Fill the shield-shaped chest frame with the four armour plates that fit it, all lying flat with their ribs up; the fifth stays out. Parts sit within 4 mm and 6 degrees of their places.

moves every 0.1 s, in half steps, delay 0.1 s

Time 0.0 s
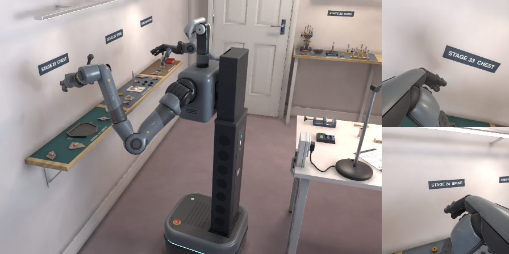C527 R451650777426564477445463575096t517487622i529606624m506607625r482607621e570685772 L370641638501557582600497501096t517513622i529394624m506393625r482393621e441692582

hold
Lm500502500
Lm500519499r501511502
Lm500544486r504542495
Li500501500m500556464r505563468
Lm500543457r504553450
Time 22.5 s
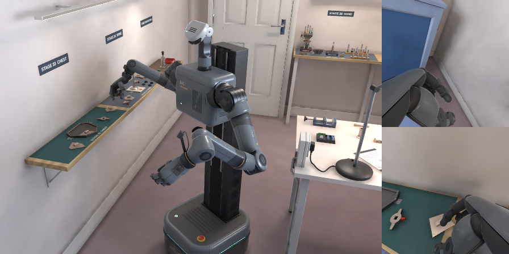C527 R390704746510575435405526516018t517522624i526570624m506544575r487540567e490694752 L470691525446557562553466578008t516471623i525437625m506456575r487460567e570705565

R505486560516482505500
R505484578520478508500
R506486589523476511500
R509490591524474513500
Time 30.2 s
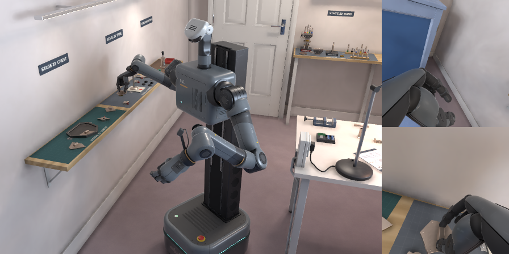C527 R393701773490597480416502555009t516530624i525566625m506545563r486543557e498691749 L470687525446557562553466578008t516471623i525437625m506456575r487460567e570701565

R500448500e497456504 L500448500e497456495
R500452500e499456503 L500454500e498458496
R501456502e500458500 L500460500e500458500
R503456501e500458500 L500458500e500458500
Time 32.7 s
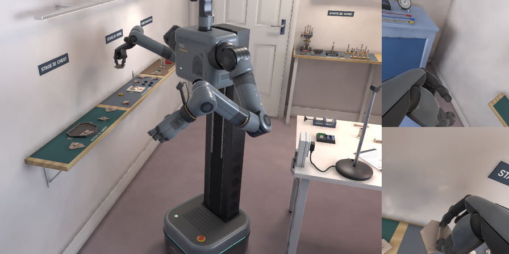C527 R393659774490597480416502555009t516530624i525566625m506545563r486543557e498650749 L470645525446557562553466578008t516471623i525437625m506456575r487460567e570659565

B492500519
B486500534
R503496501 L507498501 B481499547
R504496498 L509498500 B476499557
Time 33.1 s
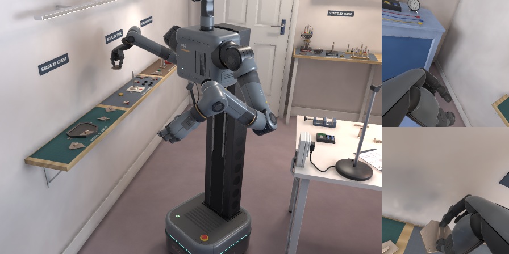C527 R388659765491597479412502547009t516530624i525566625m506545563r486543557e494650749 L486646524441557557546466582008t516471623i525437625m506456575r487460567e583659573

B473498564
R500498500 B470498569
Rt505516496i498484495 L501498502 B469498574
B468498575
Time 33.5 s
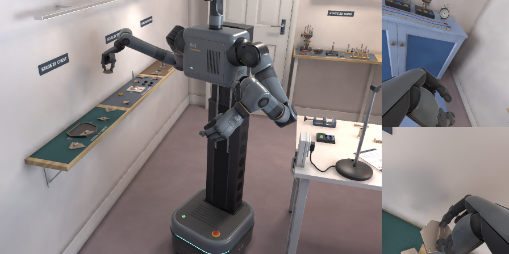C527 R379659742496597478404502528009t516530624i525565625m506545563r486543557e486650750 L525645528430557544529466590008t516471623i525437625m506456575r487460567e609659595

B468498575
B470498572
B472498566
B476498557
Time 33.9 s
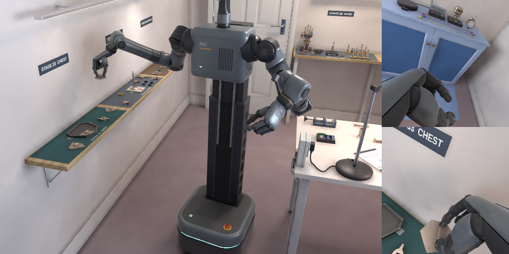C527 R374659720500597477400502509009t517530624i525565625m506545563r486543557e479650748 L560645538423557529510466594008t516471623i525437625m506456575r487460567e626659617

B480499545
L496500497 B485499533
R500500500 B490499521
B495499510
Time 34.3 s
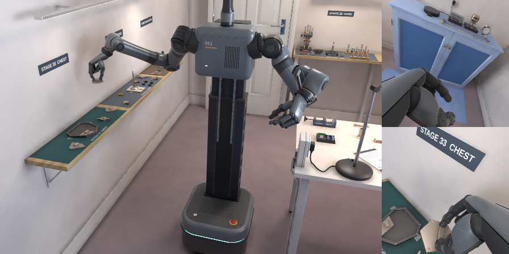C527 R374659705503597478400502495009t517530624i525565625m506545563r486543557e473650746 L582645550420557518498467594008t516471623i525437625m506456575r487460567e639659640

R499498503 L496502497
R498498501
L499500498
hold
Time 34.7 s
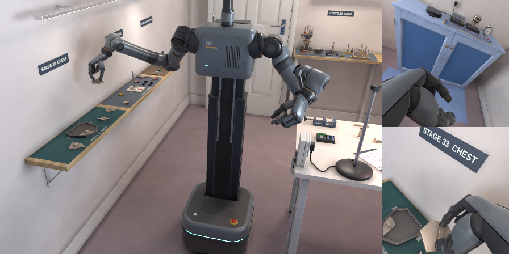C527 R374659705503597478400502495009t517530624i525565625m506545563r486543557e473650747 L582645549420557518497466594008t516471623i525437625m506456575r487460567e639659641

hold
hold
hold
hold
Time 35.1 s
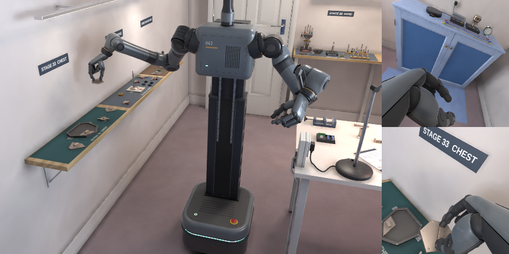C527 R374659705503597478400502495009t517530624i525565625m506545563r486543557e473650747 L583645550420557518498466594008t516471623i525437625m506456575r487460567e640659640

R505508493500502500500 B500500500
R513518485500506500500
R518532473500514500500
R521542465500520500500
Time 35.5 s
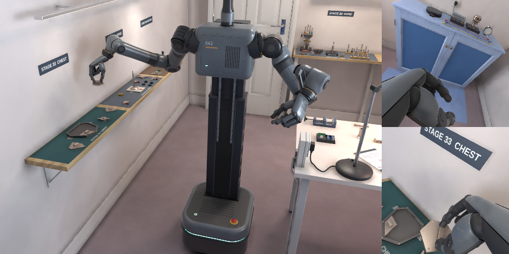C527 R376663702502597477400502501009t517530624i525565625m506545563r486543557e476652745 L582645550420557518497466594008t516471623i525437625m506456575r487460567e640659640

R517552458500526500500
R513556458502532499500
R507554461502534499500t503517495
R499548467500536500500
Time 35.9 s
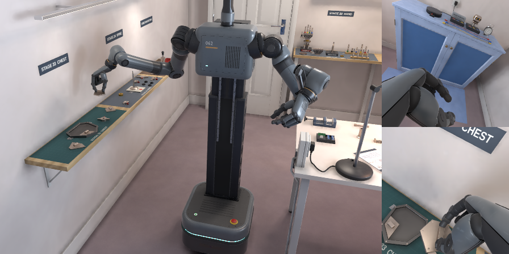C527 R379674694498598478402503520009t517530624i525565625m506545563r486543557e479658740 L583645549420557518497466594008t516471623i525437625m506456575r487460567e640659640

R493542472500536500500
R490538476500536500500
R488534479501536502500
R486534480502536499500
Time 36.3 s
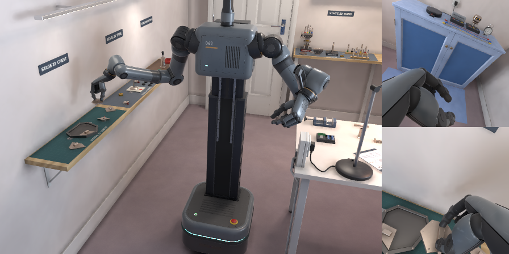C527 R377683688493597479411503545009t516530624i525565625m506545563r486543557e478664730 L582645549420557518497466594008t516471623i525437625m506456575r487460567e640659640

R485530483502536499500
R483528484501536502500
R482526486501536502500
R480524487500538500500e472508456
